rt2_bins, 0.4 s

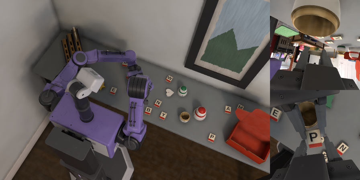R 436 -130 107, 21 20 -96, 71 -71 0, 50. L 462 -105 107, -57 -56 -60, 70 -71 0, 35. Base. Camera -309 -397 1595, 44 18 -88, 41 -91 2

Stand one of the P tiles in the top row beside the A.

0 126 126 135 128 128 128 103 132 132 131 128 128 128 187 128 128 128
